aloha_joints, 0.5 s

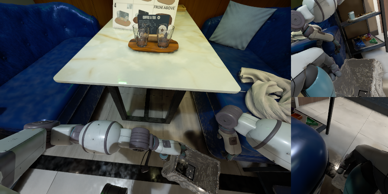R joints 91 63 -73 115 67 -106 -141, 575 -397 336, 23 -17 -96, -93 -33 -16, 62, tips 21 17 153, 30 99 155, 6 99 155. L joints 74 42 -76 132 -146 42 -161, 431 -110 358, -12 -33 -94, -40 88 -26, 62, tips 22 -16 153, 30 -99 154, 6 -99 154. Torso joints 60. Base. Camera 329 19 971, 59 16 -79, 26 -97 0
[1.287, 0.730, -1.325, 2.302, -2.553, 0.733, -2.805, 0.52, 0.022, -0.016, 0.153, 0.030, -0.099, 0.154, 0.006, -0.099, 0.154, 1.597, 1.097, -1.283, 2.010, 1.169, -1.851, -2.466, 0.52, 0.021, 0.017, 0.153, 0.030, 0.099, 0.155, 0.006, 0.099, 0.155, 0.060, 0.000, 0.000, 0.000]

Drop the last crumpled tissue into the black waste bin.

[1.306, 0.874, -1.326, 2.355, -2.466, 0.655, -2.855, 0.52, 0.022, -0.016, 0.153, 0.029, -0.099, 0.155, 0.006, -0.099, 0.154, 1.597, 1.096, -1.283, 2.010, 1.169, -1.852, -2.465, 0.53, 0.021, 0.017, 0.153, 0.030, 0.099, 0.154, 0.006, 0.100, 0.155, 0.060, 0.000, 0.000, 0.000]
